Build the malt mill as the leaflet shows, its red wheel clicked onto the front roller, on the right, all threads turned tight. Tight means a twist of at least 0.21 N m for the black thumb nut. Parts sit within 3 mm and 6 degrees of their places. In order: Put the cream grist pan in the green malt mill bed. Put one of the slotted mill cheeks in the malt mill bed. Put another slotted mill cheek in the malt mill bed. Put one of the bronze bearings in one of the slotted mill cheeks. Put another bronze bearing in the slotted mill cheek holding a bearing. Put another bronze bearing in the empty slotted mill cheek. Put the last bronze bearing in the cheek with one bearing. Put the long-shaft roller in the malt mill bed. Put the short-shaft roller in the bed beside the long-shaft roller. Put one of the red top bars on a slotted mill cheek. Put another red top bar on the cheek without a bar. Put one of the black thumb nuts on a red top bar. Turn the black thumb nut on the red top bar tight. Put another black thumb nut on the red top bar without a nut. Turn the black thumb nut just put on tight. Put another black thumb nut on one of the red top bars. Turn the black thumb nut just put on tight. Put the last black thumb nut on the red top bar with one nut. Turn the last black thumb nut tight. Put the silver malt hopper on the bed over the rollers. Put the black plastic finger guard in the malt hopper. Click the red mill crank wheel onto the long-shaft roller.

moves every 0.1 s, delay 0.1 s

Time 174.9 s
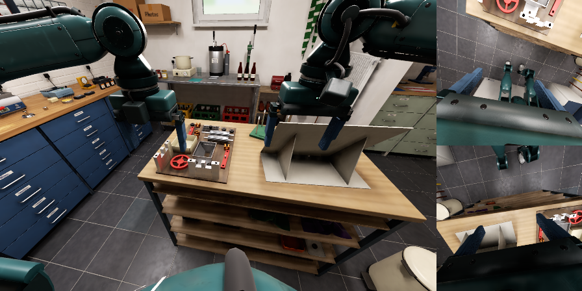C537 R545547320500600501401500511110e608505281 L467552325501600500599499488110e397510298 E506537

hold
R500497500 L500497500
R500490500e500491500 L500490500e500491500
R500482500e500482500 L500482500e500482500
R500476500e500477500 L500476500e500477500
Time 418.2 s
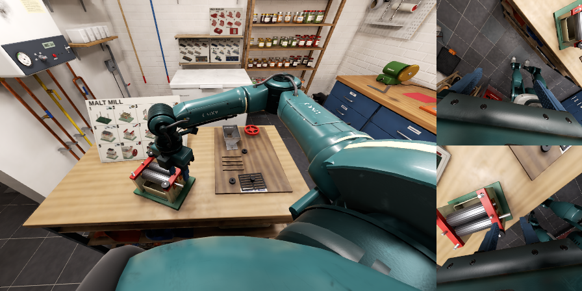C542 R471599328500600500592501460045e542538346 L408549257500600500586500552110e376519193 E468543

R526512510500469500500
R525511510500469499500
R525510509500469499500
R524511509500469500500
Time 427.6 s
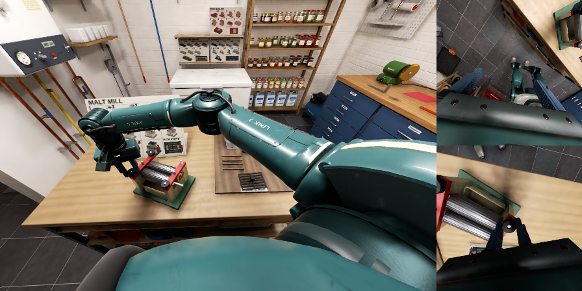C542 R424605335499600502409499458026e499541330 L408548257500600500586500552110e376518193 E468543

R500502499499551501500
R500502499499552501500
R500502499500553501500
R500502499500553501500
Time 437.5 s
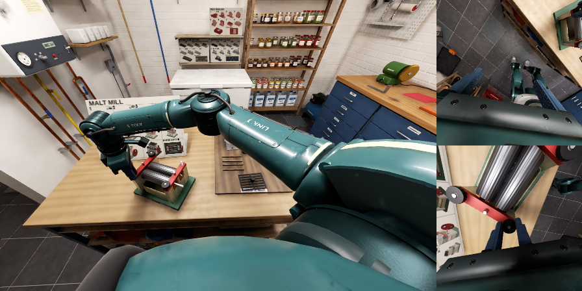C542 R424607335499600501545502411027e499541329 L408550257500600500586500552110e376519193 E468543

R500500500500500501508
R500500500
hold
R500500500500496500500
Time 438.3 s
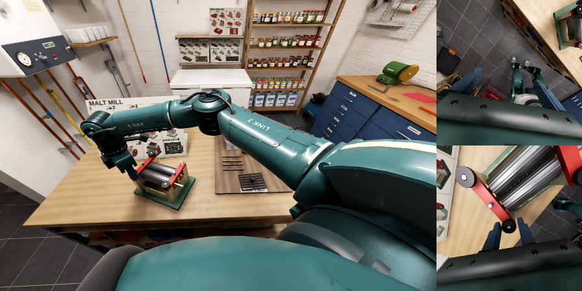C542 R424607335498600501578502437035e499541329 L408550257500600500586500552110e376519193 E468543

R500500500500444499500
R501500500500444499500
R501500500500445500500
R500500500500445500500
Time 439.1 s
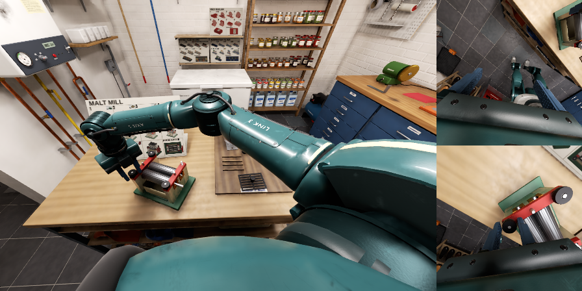C542 R425607335499600502556499583035e500542330 L408550257500600500586500552110e376519193 E468543

R500500500500445500500
R500500500500445500500
R500500500500445499500
R500500500501445499500
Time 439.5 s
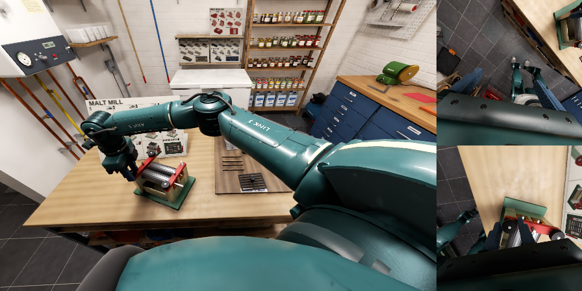C542 R425607335498600501477498597035e500542330 L408550257500600500586500552110e376519193 E468543

R500500500500445500500
R500500501500445500500
R500500501500444499500
R500501500501444499500
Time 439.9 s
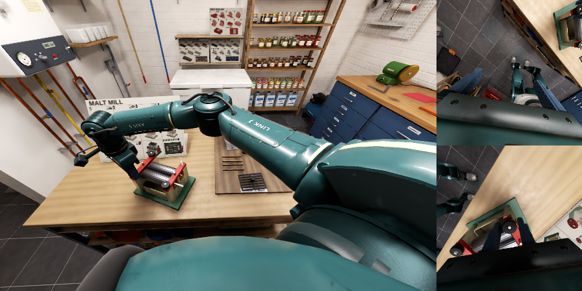C542 R425607335498600501413498549035e500542330 L408550257500600500586500552110e376519193 E468543

R499501500500445499500
R500500500500445499500
R500500500500445500500
R500500500501445500500
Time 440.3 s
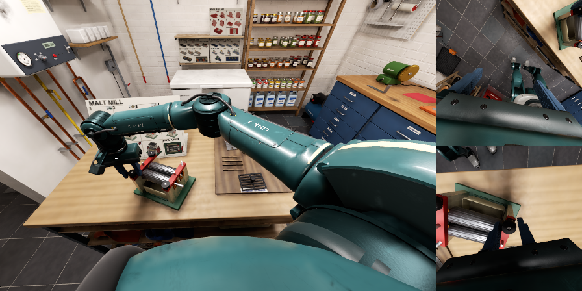C542 R425607335499600501405499469035e499543329 L408550257500600500586500552110e376519193 E468543

R500500500501445499500
R499500500500448499500
R499500500500467499500
hold
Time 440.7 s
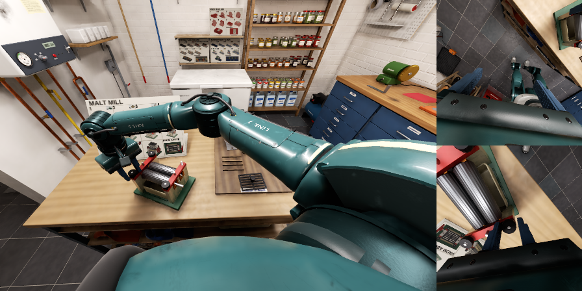C542 R424607335498600501453500412035e499543329 L408550257500600500586500552110e376519193 E468543

hold
R500500500500500500465
hold
hold
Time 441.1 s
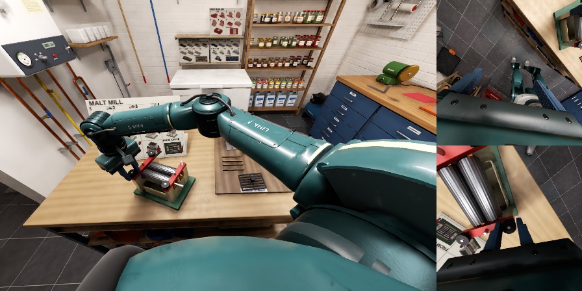C542 R424607335499600502456501410028e499543329 L408550257500600500586500552110e376519193 E468543

hold
R500500499500504500500
R500500499500523501500
R500500500499543501500
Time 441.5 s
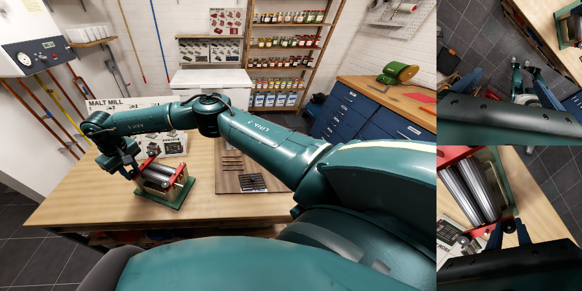C542 R424607335499600502451501413027e499543329 L408550257500600500586500552110e376519193 E468543

R500500500499553501500
R500500499500556501500
R500500499500556501500
R500500499499555502500
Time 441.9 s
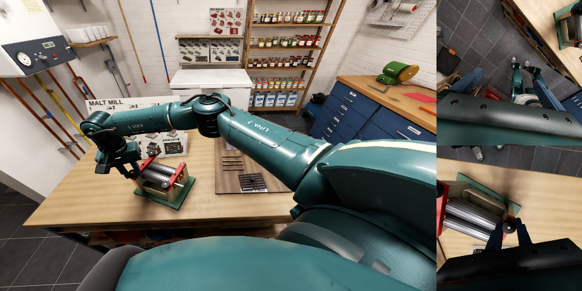C542 R425607335499600502404500473027e499543329 L408550257500600500586500552110e376519193 E468543

R500500499499555502500
R500500499500555502500
R500500499500555501500
R500500499500555501500
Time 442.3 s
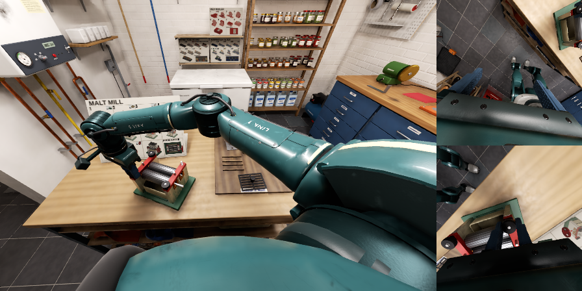C542 R425607335499600502415499552027e499543329 L408550257500600500586500552110e376519193 E468543

R500500499500556502500
R500500499500556502500
R500500499500555501500e502497501
R500500499500555501500
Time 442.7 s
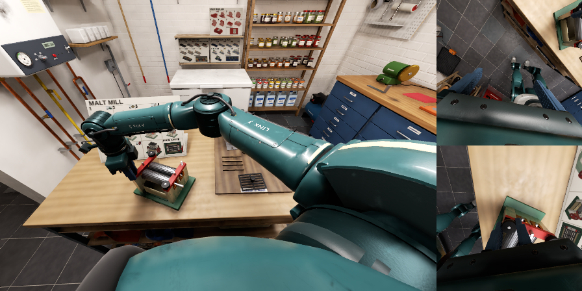C542 R425607335499600501481499598027e500543329 L408549257500600500586500552110e376519193 E468543

R499500499500556501500
R499500499500555501500
R499500499500555501500
R499500499500555501500
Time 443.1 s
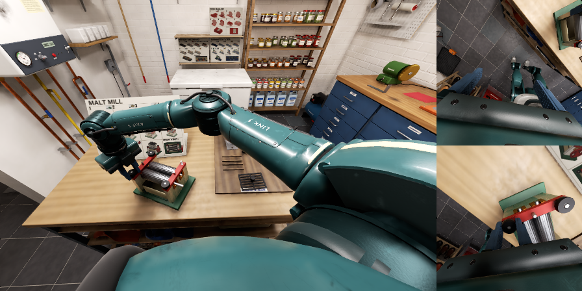C542 R425607335499600501559500581027e499542329 L408549257500600500586500552110e376519193 E468543

R499500499500555501500
R499500499500555501500
R499500500500556501500
R499500500500556501500
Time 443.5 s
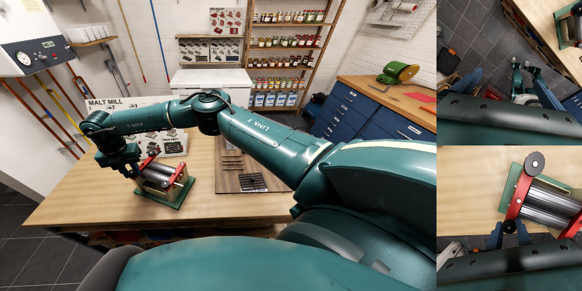C542 R425607335499600501599501511027e499541329 L408549257500600500586500552110e376519193 E468543

R499500500500555502500
R499500500500555502500
R499500500500555502500
R500500500500552501500
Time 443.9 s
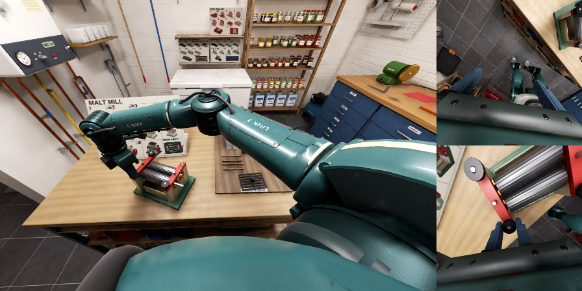C542 R424607335499600501576501435027e499541329 L408549257500600500586500552110e376518193 E468543

R500500500500533501500
hold
hold
hold
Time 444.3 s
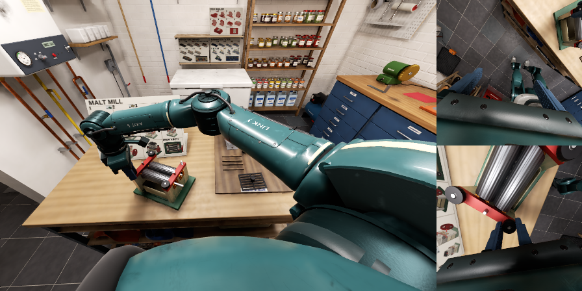C542 R424607335499600501545501411027e499541329 L408549257500600500586500552110e376518193 E468543

R500500500501500501510
R500500500501500501508
hold
R500500500500500500500
R500500500500488500500
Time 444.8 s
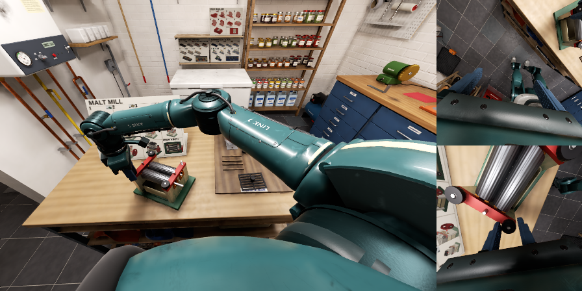C542 R424607335498600502545502411035e499541329 L408549257500600500586500552110e376519193 E468543

R500500500500466500500
R500500500500450499500
R500500500501445499500
R500500500501445499500
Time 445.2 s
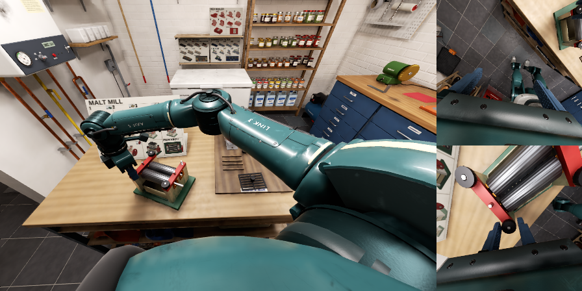C542 R424607335498600501578502438035e499541329 L408549257500600500586500552110e376519193 E468543

R500500500500445499500
R500500500500445499500
R500500500500445500500
R501500500500445500500
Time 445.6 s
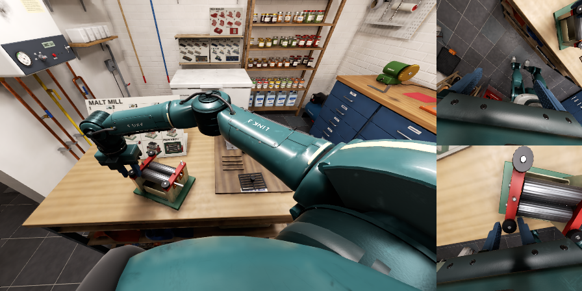C542 R424607335499600501599501515035e499542329 L408549257500600500586500552110e376519193 E468543

R501500500500445500500
R500500500501445499500
R500500501501445499500
R500500500500445499500
